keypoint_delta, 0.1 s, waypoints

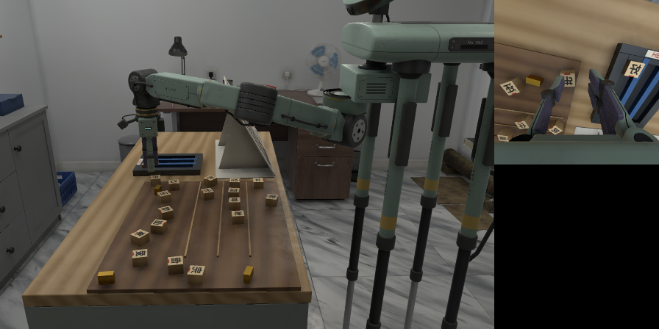R -292 436 1177, -1 100 0, -23 0 97, 42. Base. Camera 508, 0 35 94, 100 0 0

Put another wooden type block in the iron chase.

R502505487502500500500501500 B500500500
